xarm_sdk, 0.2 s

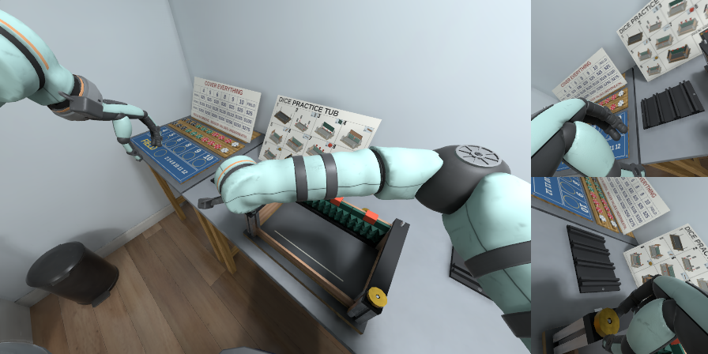R 453 123 147, 0 0 -100, 99 12 0, 11, tips 8 24 103, 13 58 105, 6 38 53. L 430 332 322, 0 0 -100, -100 0 0, 40, tips 13 -13 105, 20 -65 106, 6 -66 106. Base. Camera 169 19 518, 72 17 -67, 20 -98 -3
right.set_servo_cartesian([453.1, 123.0, 147.2, 179.8, 0.3, 96.8])
right.set_gripper_position(118)
right.move_thumb(8.4, 23.8, 103.4)
right.move_index(12.5, 57.6, 105.5)
right.move_middle(5.7, 37.5, 52.7)
left.set_servo_cartesian([429.8, 332.0, 322.1, 180.0, -0.2, -90.1])
left.set_gripper_position(425)
left.move_thumb(12.8, -12.8, 104.8)
left.move_index(19.7, -65.4, 105.6)
left.move_middle(5.7, -66.1, 105.7)
base.move(0.0, 0.0, 0.0)

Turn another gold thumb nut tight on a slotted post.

right.set_servo_cartesian([452.0, 124.9, 146.5, 179.9, 0.2, 97.0])
right.set_gripper_position(125)
right.move_thumb(9.4, 22.8, 103.4)
right.move_index(13.5, 58.6, 105.5)
right.move_middle(5.7, 37.5, 52.6)
left.set_servo_cartesian([429.7, 332.3, 322.1, 179.9, -0.2, -90.1])
left.set_gripper_position(428)
left.move_thumb(12.9, -12.6, 104.8)
left.move_index(19.7, -65.5, 105.5)
base.move(0.0, -0.2, 0.0)
